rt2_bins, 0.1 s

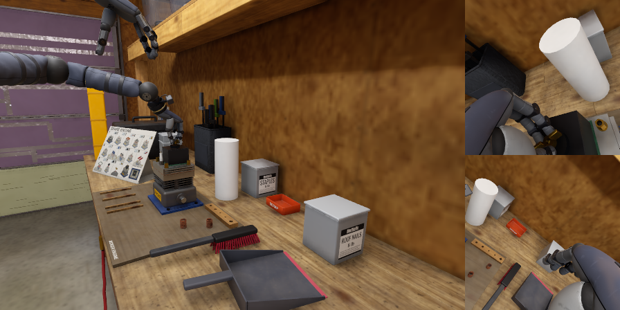R 435 73 573, 0 0 -100, 100 0 0, 96, tips 15 -12 123, 21 106 124, 4 106 125, -13 107 122, -28 104 102. L 670 419 285, 0 0 -100, -94 -33 0, 7, tips 14 -34 125, 24 -57 125, 6 -54 125, -10 -43 56, -22 -42 51. Base. Camera 290 -642 482, 52 82 -23, 85 -53 1

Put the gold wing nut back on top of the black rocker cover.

0 128 128 128 128 128 128 0 128 128 128 128 128 128 128 128 128 128 128 128 128 128 128 128 129 129 128 128 128 233 127 129 128 128 126 127 128 126 128 128 128 128 128 128 128 128 128 128
